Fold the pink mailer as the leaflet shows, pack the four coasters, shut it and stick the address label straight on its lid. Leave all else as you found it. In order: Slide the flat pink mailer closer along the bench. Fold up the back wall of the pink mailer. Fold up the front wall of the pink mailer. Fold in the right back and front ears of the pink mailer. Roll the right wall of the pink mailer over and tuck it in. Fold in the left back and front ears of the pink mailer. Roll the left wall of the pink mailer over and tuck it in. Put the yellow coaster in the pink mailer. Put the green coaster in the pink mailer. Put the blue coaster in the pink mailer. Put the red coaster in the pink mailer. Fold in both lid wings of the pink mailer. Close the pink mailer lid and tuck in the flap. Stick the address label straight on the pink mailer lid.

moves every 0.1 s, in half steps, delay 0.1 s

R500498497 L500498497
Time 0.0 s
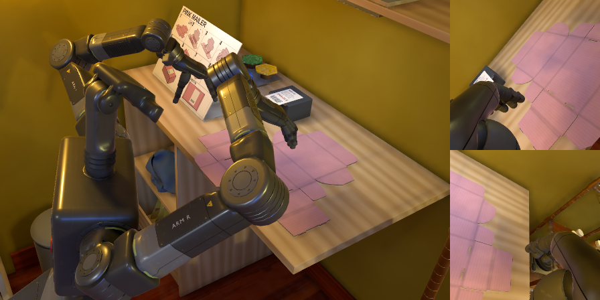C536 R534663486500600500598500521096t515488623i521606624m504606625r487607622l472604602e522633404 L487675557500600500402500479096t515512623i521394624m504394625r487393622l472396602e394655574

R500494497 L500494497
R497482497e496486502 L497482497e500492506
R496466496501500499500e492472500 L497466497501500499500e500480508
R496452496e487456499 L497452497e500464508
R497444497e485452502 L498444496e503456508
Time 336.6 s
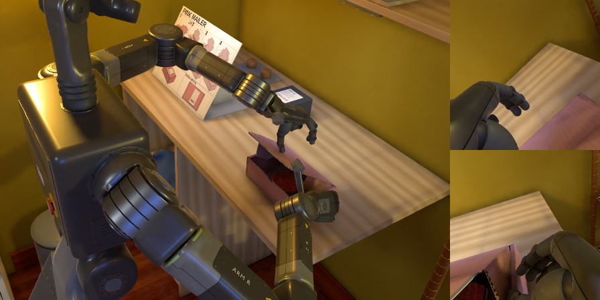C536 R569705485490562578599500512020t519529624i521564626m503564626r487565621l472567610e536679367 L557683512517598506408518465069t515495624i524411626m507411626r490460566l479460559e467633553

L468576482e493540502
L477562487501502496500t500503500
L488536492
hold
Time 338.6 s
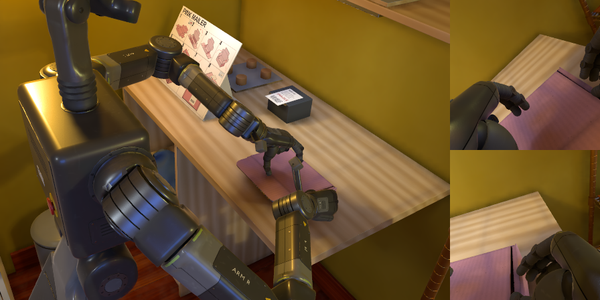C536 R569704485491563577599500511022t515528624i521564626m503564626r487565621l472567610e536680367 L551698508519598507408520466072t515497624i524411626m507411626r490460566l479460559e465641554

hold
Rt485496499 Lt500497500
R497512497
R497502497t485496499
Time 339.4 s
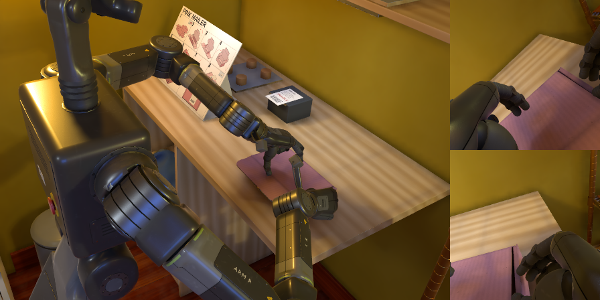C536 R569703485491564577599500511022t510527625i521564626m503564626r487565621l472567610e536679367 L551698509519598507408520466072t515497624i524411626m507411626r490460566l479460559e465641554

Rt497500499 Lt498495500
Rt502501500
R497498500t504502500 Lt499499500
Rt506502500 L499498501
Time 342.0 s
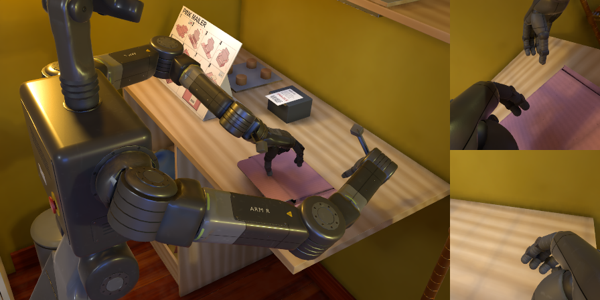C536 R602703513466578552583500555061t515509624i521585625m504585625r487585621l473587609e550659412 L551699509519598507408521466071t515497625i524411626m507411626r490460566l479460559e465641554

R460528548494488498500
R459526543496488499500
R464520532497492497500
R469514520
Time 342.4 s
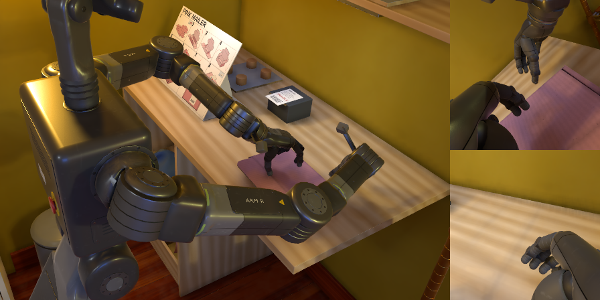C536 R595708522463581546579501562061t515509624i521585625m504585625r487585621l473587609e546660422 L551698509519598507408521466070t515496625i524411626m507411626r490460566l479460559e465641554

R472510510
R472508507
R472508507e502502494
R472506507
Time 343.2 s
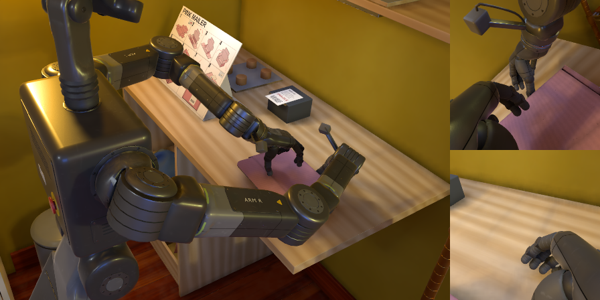C536 R586713526463581545578501563061t515509624i521585625m504585625r487585621l473587609e545662422 L551698509519598507408521466070t515495625i524411626m507411626r490460566l479460559e465641554

hold
Lt500500499
R497498497
R498498496
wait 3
R497500497 L497478492501502496500t500500501
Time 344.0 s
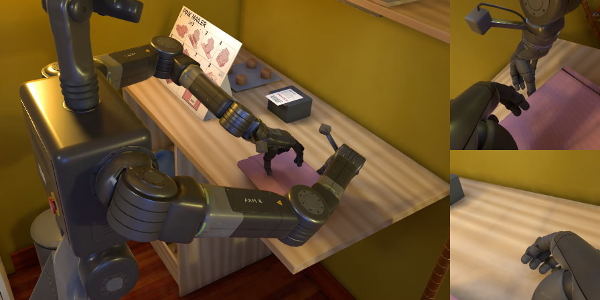C536 R586713526463581545578501563061t515509624i521585625m504585625r487585621l473587609e545662422 L551698509519598507408521466070t515496624i524411626m507411626r490460566l479460559e465641554

R496502496 L495456485502504491500
R493506496 L482444478505504488500
R493504496 L472454478504502490500
L468482479499502501500
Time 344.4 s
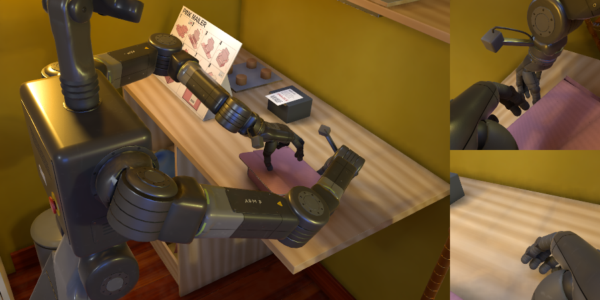C536 R585714526463581545578501563061t515509624i521585625m504585625r487585621l473587609e545663421 L549690506525596509409527468069t515495625i524411626m507411626r490460566l479460559e464639555

R499498499 L472508483493502517500e504486498
L484530488491500532500e512490492
R499498499 L493540493488500538500t500501500e520492486
L497542495492500527500
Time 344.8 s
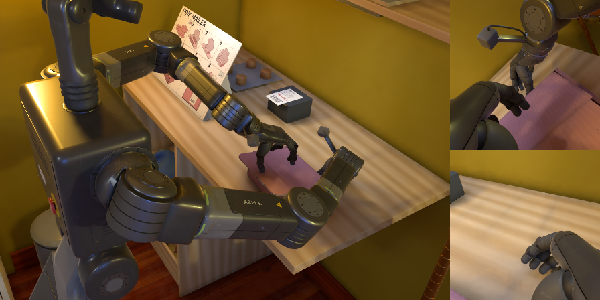C536 R585714526463581545578501563061t515509624i521585625m504585625r487585621l473587609e545663421 L545693504513599504406514468069t515495625i524411626m507411626r490460566l479460559e465637555

L493544496
L490536494504500490500t500501500
L487534497510500474500
L490522496508500475500
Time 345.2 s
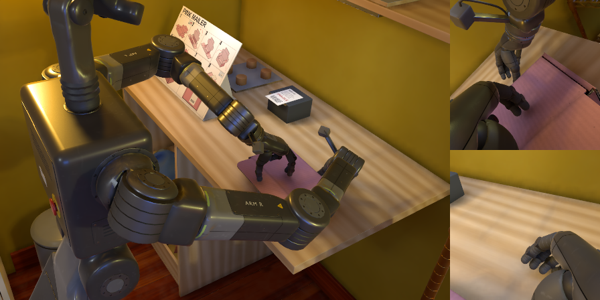C536 R586714525463581545578501563061t515509624i521585625m504585625r487585621l473587609e546663421 L544701503508600503406509468070t515495625i524411626m507411626r490460566l479460559e466640554

hold
hold
hold
L497508500503500487500t500502500
L494512500510500474500
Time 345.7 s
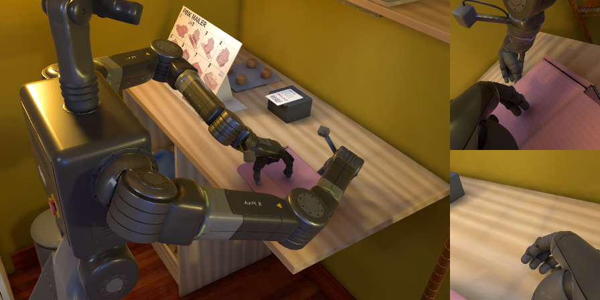C536 R585714526463581545578501563061t515509624i521585625m504585625r487585621l473587609e545663421 L544703503516599506407517468069t515495625i524411626m507411626r490460566l479460559e465644554

L492518500512500465500t500501500
L496518502512500465500e486540498
L500516506512498465500t500501499e487538497
L509508508511500467500e491530495
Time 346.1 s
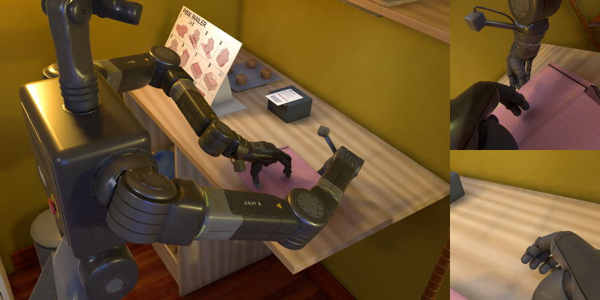C536 R585714525463581545578501563060t515509624i521585625m504585625r487585621l473587609e545663421 L544704503533594511411535470070t515495625i524411626m507411626r490460566l479460559e462650555

L516498512507500483500
L522484514500500500500t501499500
L522480511
Lt500496501
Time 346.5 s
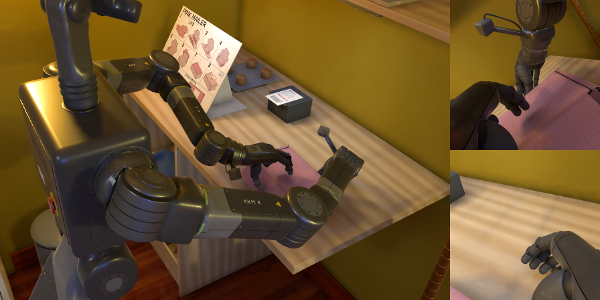C536 R585714526463581545578501563059t515511624i521585625m504585625r487585621l473587609e545663421 L546704504543589515416546471074t516500624i524411626m507411626r490460566l479460559e462652554

Rt500497500 Lt499495501
L503498503501500499500t499493501
Rt500496500
Lt500491501
Lt499490500
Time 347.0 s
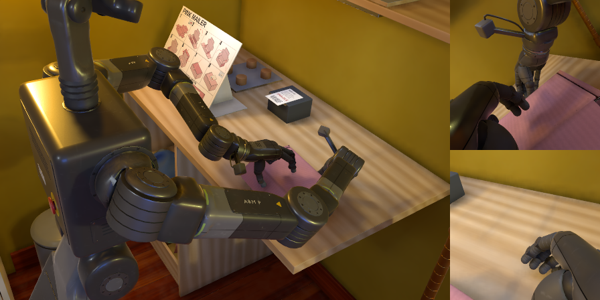C536 R585714526463581545578501563059t514511625i521585625m504585625r487585621l473587609e545663421 L547703505541590514415544471075t515500624i524411626m507411626r490460566l479460559e462650554

Rt501495500 L497502500500500500500
L491508498500500503500t499489500
L487514494500500503500t499489501
L484518491
Rt501495499 L481520491502500491500t500494500
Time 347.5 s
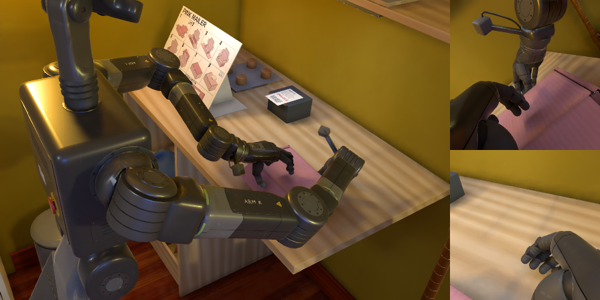C536 R586714526463581545578501563059t515510625i521585625m504585625r487585621l473587609e545663421 L546704504539591513414542471066t514492624i524411626m507411626r490460566l479460559e462650554

L483520495507500480500t501498500
L490518499512500468500t502502500e488538495
Rt501494500 L499516504513500464500t502505501
L509510508510500471500t502507501
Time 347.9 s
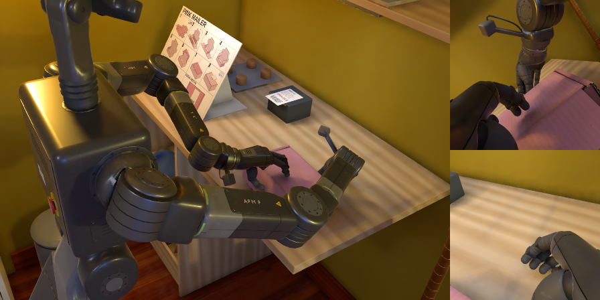C536 R585714526463581545578501563059t515511624i521585625m504585625r487585621l473587609e545663421 L543706503551584517420554473062t514487624i524411626m507411626r490460566l479460559e460655554

Rt501493500 L518504513t502507501
L527498518501500499500t503507500
L529492518498500511500t503506500
Rt500492499 L525490517497500513500t503502500
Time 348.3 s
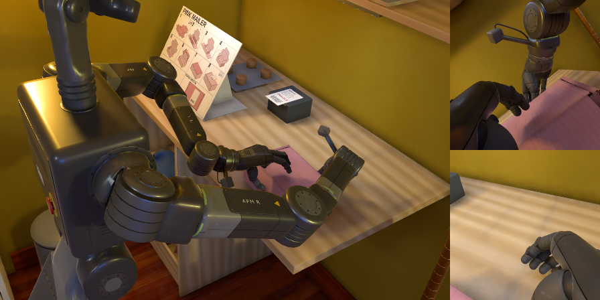C536 R585714525463581545578501563059t515511624i521585625m504585625r487585621l473587609e545663422 L545704504556581518423559475072t515498624i524411626m507411626r490460566l479460559e460657554

hold
Rt501492499 Lt501493501
Rt501492500 Lt499490501
Lt499489501
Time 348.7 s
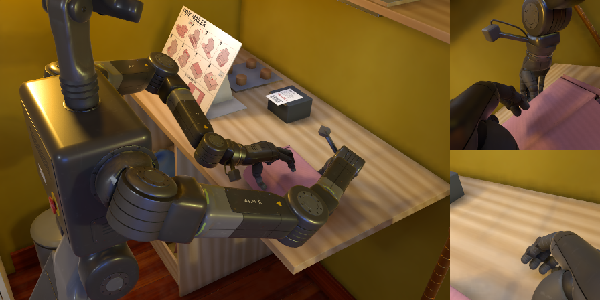C536 R586714526463581545578501563059t515510624i521585625m504585625r487585621l473587609e545663422 L547703505551584517420554474079t517504624i524411626m507411626r490460566l479460559e460654554

L504498501501498499500t498493501i500495500m500494500
L506500502499498501500t498499502i500489500m500489500
L507502501498500506500t498505500i500488500m500484500
Rt502493499 L506506502498500509500t498506499
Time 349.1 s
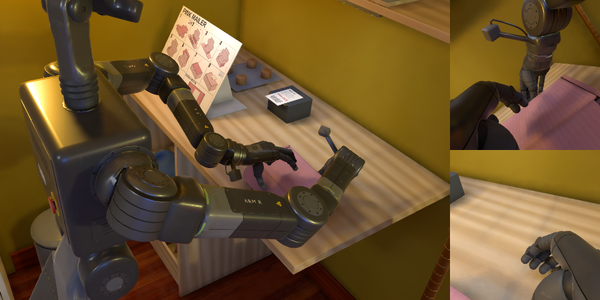C536 R586714526463581545578501563061t514509625i521585625m504585625r487585621l473587609e545663422 L548703505550585516419552473089t516506625i524402626m507402626r490460566l479460559e461654554

L506508502498500511500t499505498i500495498e510486498
L504510501498500511500t499505498i500497499
L504508501498500511500t499504498
L503510500497500513500
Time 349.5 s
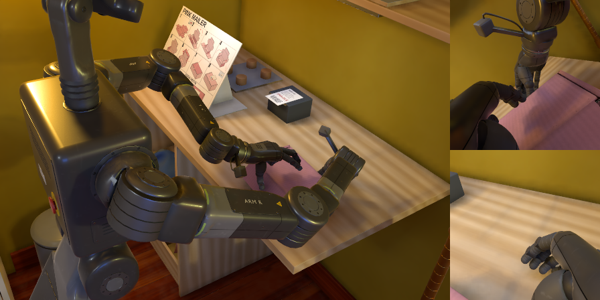C536 R586714526463581545578501563063t515507624i521585625m504585625r487585621l473587609e545663421 L549704505543589514415545472096t515512623i524394624m507394626r490460566l479460559e462651554

Rt501496500 L504508501495500512500
Rt501497500 L504508501496500510500t500497501
Rt501498500 L506506502498500509500t501495502
Rt501499500 L509506505500500503500t502494502
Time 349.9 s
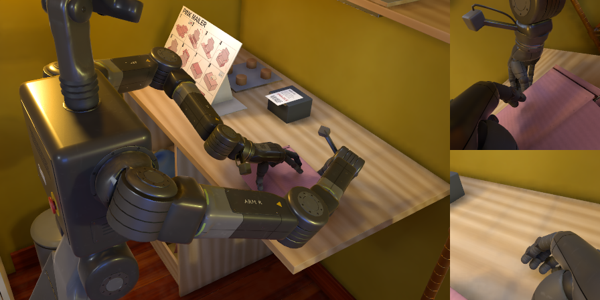C536 R585714525463581545578501563064t515506624i521585625m504585625r487585621l473587609e545663421 L549706505535593511412537471096t514514622i524394624m507394626r490460566l479460559e463649554

Rt501499500 L512504508501500496500t502494502
Rt502499500 L515500510501500496500t502493502
Rt502499500 L518494510500500503500t502494502
L521490513498500509500t501494501
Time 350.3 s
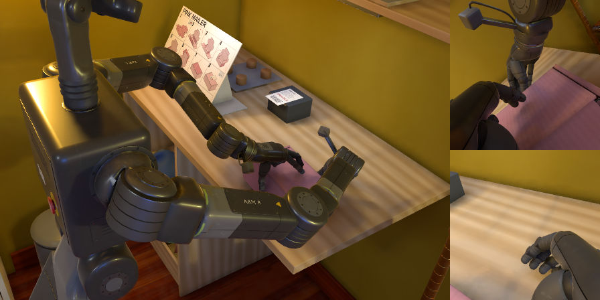C536 R585714525463581545578501563061t515509624i521585625m504585625r487585621l473587609e545663421 L551706506534593511411536471096t515515622i524394624m507394626r490460566l479460559e464649553

Rt502497500 L522484511497500513500e514470496
L520478510495500514500e518462495
L517476507495500514500e514466496
L512484505496500510500t498494501e508482497
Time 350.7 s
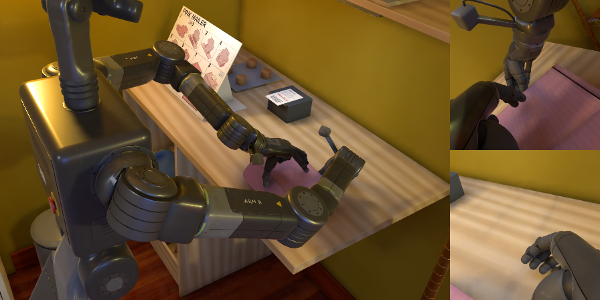C536 R586714525463581545578501563059t515511625i521585625m504585625r487585621l473587609e545663421 L553704507525597508408526470096t517514622i524394624m507394626r490460566l479460559e466644553

Rt501494499 Lt497494502e505490497
L503496503t497495501
hold
Rt501493500 Lt497493501
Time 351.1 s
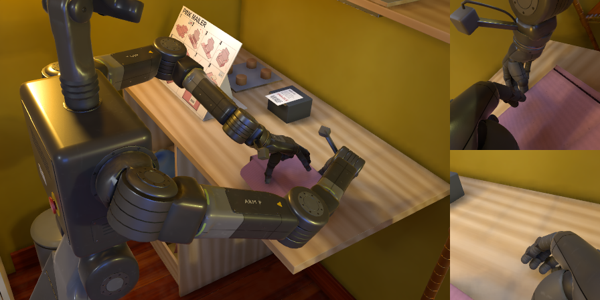C536 R586714526463581545578501563059t515511624i521585625m504585625r487585621l473587609e545663421 L554703508521598506407522470096t516514622i524394624m507394626r490460566l479460559e467641553

hold
Lt499499501
Rt502492500 Lt499500501i499500500m499500500r500500503l500501501
Li498500500r499500521l501504511
Li498500500m498500500r497478548l499494535
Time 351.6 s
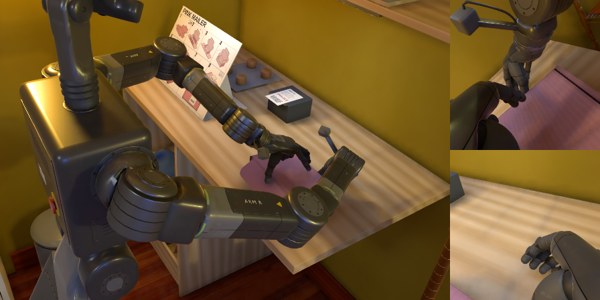C536 R586714526463581545578501563061t515509624i521585625m504585625r487585621l473587609e545663421 L555703508521598506407522470096t516515622i524394624m506394626r490460567l479461560e467641553

Li498500500r496444550l495462546
Rt501496499 Lr498441530l490436529
Lr500459507l494445506
Rt501497499 Lt499495502r501482498l499472494
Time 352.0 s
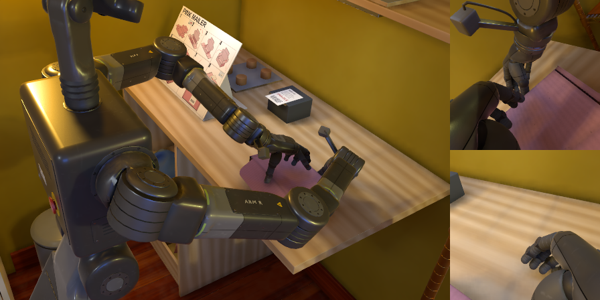C536 R586714526463581545578501563062t515508625i521585625m504585625r487585621l473587609e545663421 L555703508521598506407522470096t516516622i521394624m505394626r486412623l474426609e467641553

Rt501496500 Lt499494502r500491499l501490496
Rt501496500 L493502502503494497500
L480506501502486494500t499493502
L469512499505480491500t498493502
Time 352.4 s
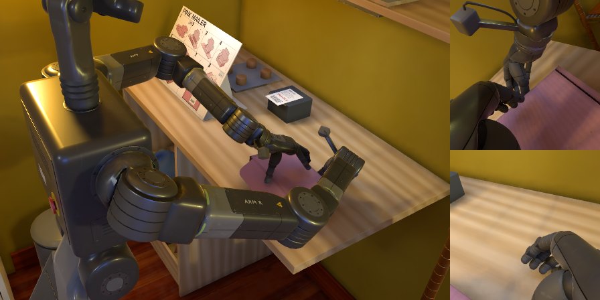C536 R586714525463581545578501563062t515508624i521585625m504585625r487585621l473587609e545663421 L554703508521598507408522469096t516515622i521394624m505394626r487393622l472396602e467641553

Rt501497500 L464520495506482487500t499494502
Rt501498500 L463528491509486481500
L464528489511492475500t499499500
L468528488514496472500
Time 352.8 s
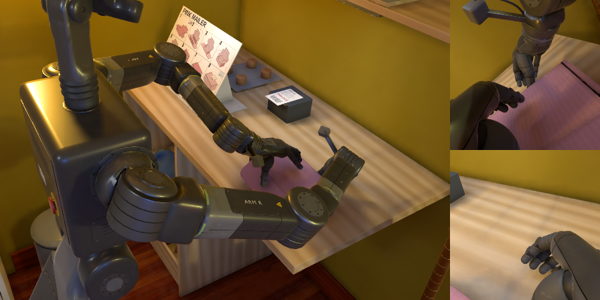C536 R585714525463581545578501563062t515508624i521585625m504585625r487585621l473587609e545663421 L549705507527596512413529460096t514509624i521394624m505394626r487393622l472396602e466646552

Rt501498500 L477526490515500471500t500501500e494542492
L486522495513500474500t501501500e498534490
Rt501499500 L493514499509500481500
Lt502500500
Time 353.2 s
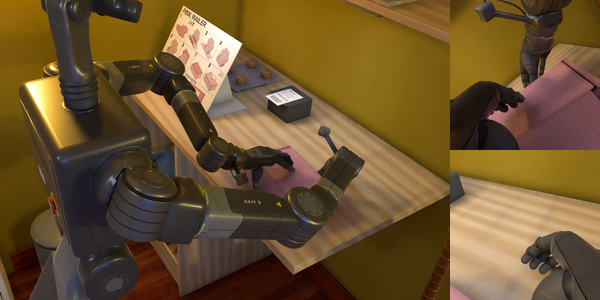C536 R585714525463581545578501563062t515508624i521585625m504585625r487585621l473587609e545663421 L545708505542589520420546462096t514511623i521394624m505394626r487393622l472396602e465653551

L500506500503500497500
hold
hold
Rt500499500 L494508500502500494500
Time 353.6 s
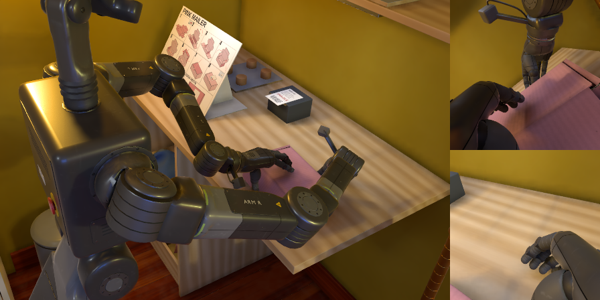C536 R585714525463581545578501563061t515508624i521585625m504585625r487585621l473587609e545663421 L545708505545587521422549462096t514512623i521394624m505394626r487393622l472396602e465654551

L489510498504502493500t503499500
L490512499505502491500
Rt500499500 L499506501505502488500
L506498505
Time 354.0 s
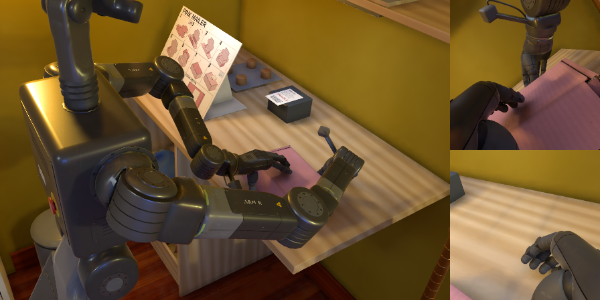C536 R585714526463581545578501563061t515509624i521585625m504585625r487585621l473587609e545663421 L543710505547586522422552464096t516514622i521394624m505394626r487393622l472396602e464656551

L509496505501500496500t500497501
L509494505t499496501
Lt499495501
Lt499494501
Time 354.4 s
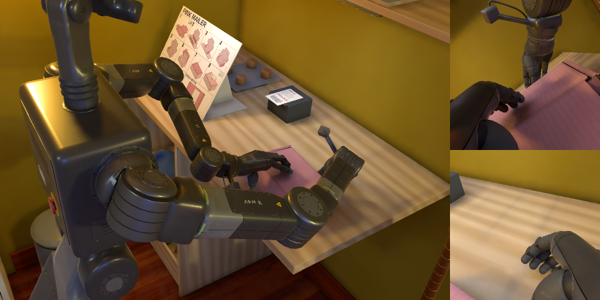C536 R585714526463581545578501563059t515511625i521585625m504585625r487585621l473587609e545663421 L544710506549584522424554465096t517514622i521394624m505394626r487393622l472396602e464656551

hold
hold
Rt501496499
L506490502501498501500t499497501
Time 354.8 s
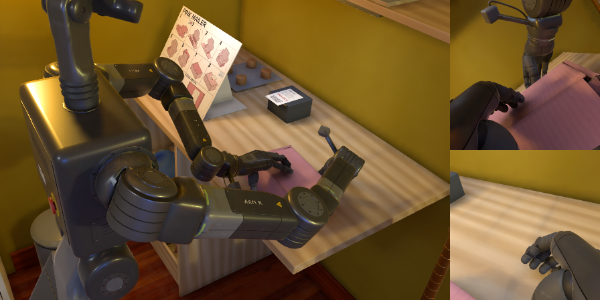C536 R586714526463581545578501563059t515511625i521585625m504585625r487585621l473587609e545663421 L544710506549584522424554465096t516511623i521394624m505394626r487393622l472396602e464656551

L512482505500500503500
Rt501494500 L519474509498500506500
L522470511495500509500t499494501e507464507
Rt502493500 L525468514494500513500t499494501e509460505
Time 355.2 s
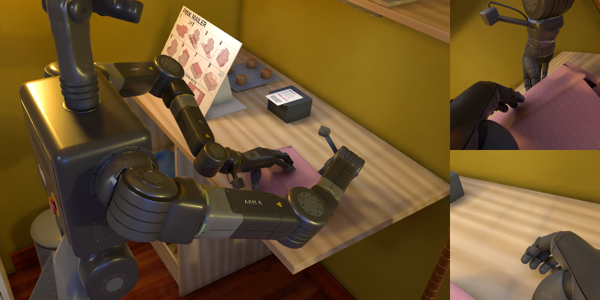C536 R586714526463581545578501563058t515511624i521585625m504585625r487585621l473587609e545663421 L546708506547586521422551464096t515514622i521394624m505394626r487393622l472396602e464655551

L526470513493500517500
Rt502493500 L528472514491500522500t499496501
L528474514491500522500
L529474515490500520500
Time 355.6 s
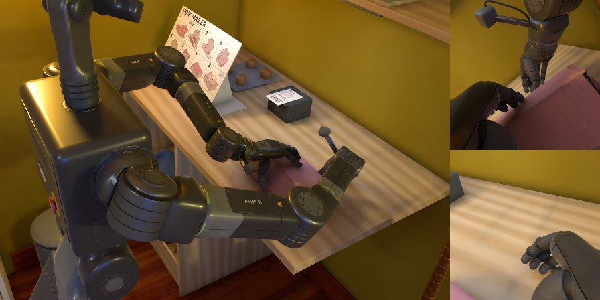C536 R586714526463581545578501563060t515510624i521585625m504585625r487585621l473587609e545663421 L550704508535592516416539462096t515511622i521394624m505394626r487393622l472396602e466648552

L529476515490500520500
Rt502494500 L529476515492500515500
L528480514496500507500t500496501
L522484511
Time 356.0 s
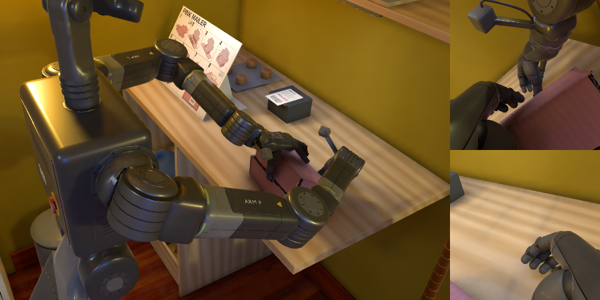C536 R586714525463581545578501563061t515508624i521585625m504585625r487585621l473587609e545663421 L555701511524596511412526460096t515511622i521394624m505394626r487393622l472396602e468642552

hold
hold
hold
Rt502497499
Lt500491503i500502500m499502499r500503500l500501501
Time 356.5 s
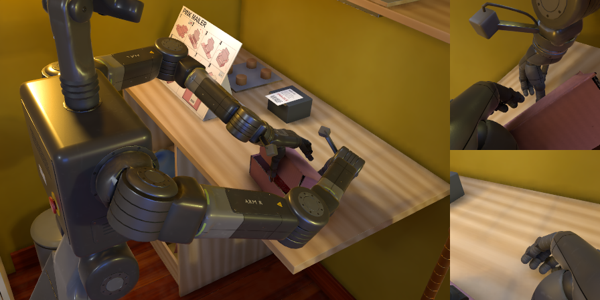C536 R586714525463581545578501563062t515508625i521585625m504585625r487585621l473587609e545663421 L557699512524597511412526460096t515511623i521394624m505394626r487393622l472396602e468641552

Lt500493502i500507501m499508499r500508500l500505503
L497496500t501494502i500508501m500511500r500512500l500508504
Rt501496500 L493496499t501497501i500507501m500506501r500504500l500504502
L493496499501500499500t501497501i500501500m500501500r500504500l500504502
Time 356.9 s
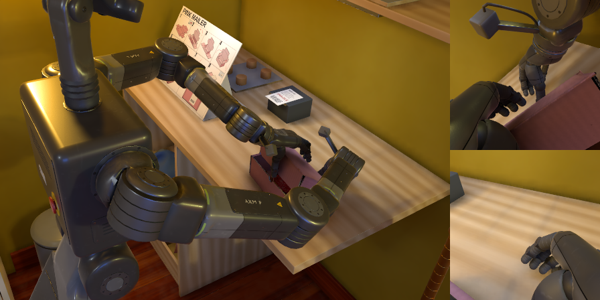C536 R586714525463581545578501563060t515509624i521585625m504585625r487585621l473587609e545663421 L557699512524597511412526460091t515508624i521402625m504403625r487403622l472402606e468641552

L493498499t500487502i500504501m500501500r500504500l500503501e499498501
L493498499501500496500t501471503i500511502m500505500e500498500
L493498499t501456499i500520501m500510500
Rt501496500 L494496500t502456496i500520500m500510500
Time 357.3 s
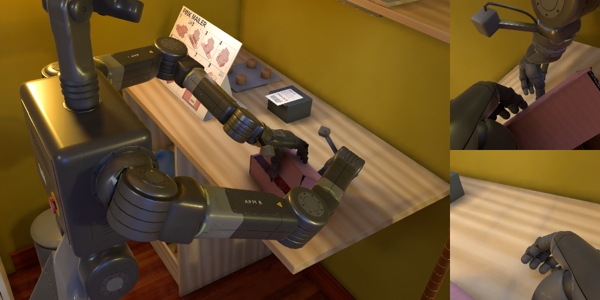C536 R586714525463581545578501563060t515510624i521585625m504585625r487585621l473587609e545663421 L555699511525596511412528460077t515499626i521407627m504406626r487407622l472406607e468641552

L494498500501500499500t502460494i499523499m500510499r500501500l500501501
Lt501467495m500511499r500503500l500502501
L500502503496500510500t501474497i499521500
Rt502495500 L506502505489500525500t500482499i500515501m500507500
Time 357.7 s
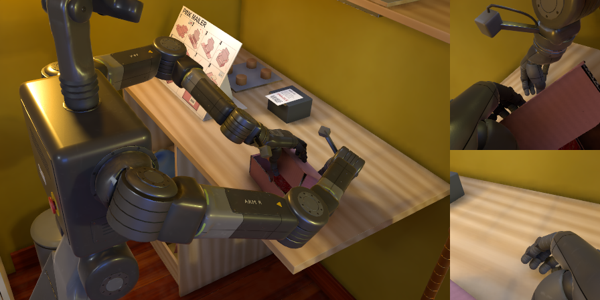C536 R586714525463581545578501563060t515509624i521585625m504585625r487585621l473587609e545663421 L555699511525596511412528461071t516492625i521406626m504406625r487407622l472408608e467641552

L507504507486500533500t499490500i500510501m500504500
L506510505485498535500t499495500i500506500m500502500r500501500
Rt502494500 L500524503487498526500t499498500i500505500m500501500
L494534500t499499501i500503501m500500501r501500500
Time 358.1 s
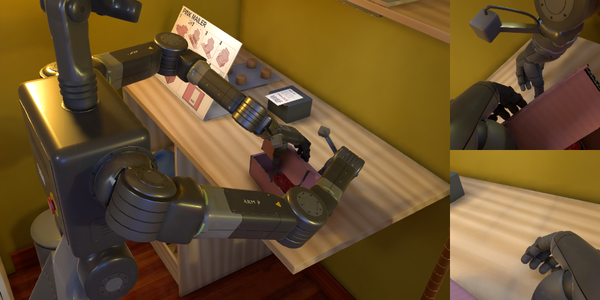C536 R585714525463581545578500563059t515510625i521585625m504585625r487585621l473587609e545663421 L556697512511599505410513459077t516497625i521405625m504405624r487408622l472408608e469637551

Rt502494500 L490532496t499499500i500503501r500499500
hold
Lt500494501i500505501r500501500
L494508500498500506500t500493501
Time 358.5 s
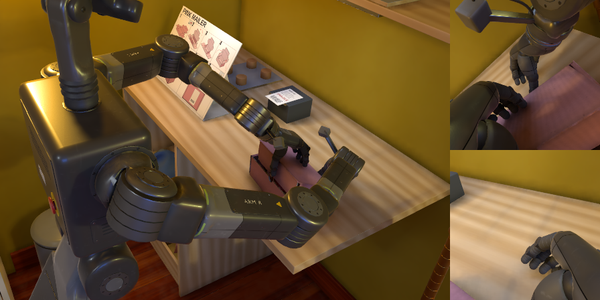C536 R586714525463581545578501563062t515508625i521585625m504585625r487585621l473587609e545663421 L555701511508600504409509459083t515502624i521405626m504404625r487406621l472408608e470639551

hold
Rt502497499 Lr500501500
L496510499498500506500t500496500i500502500m500502500
L496512499496502510500t500499500i500501500m500501500r500499500e508494494
L496514496495502512500t500501500i500499500m500499500l500499500
Rt502496500 L496514496494502513500t500501501i500498501m500498501r500497500
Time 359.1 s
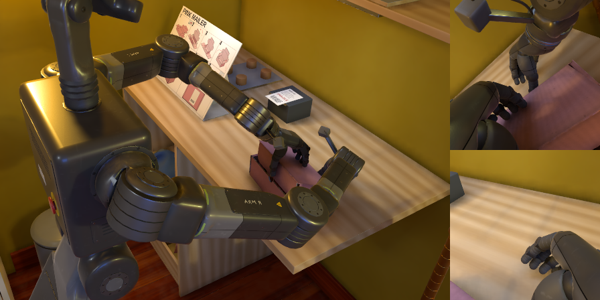C536 R586714525463581545578501563060t515509624i521585625m504585625r487585621l473587609e545663421 L555701511507600503409508459085t515504624i521404625m504403624r487408621l472408608e470638551

L494514495t500500501i500498501m500498501r500497500l500498499
L493514493t500499501i500497500m500498501r500497500l500497499
L490516494499500504500t500502499i501492498m501492500r500492500l500492496
L488518492t501503499i501491497m501492500r500489500l499488494
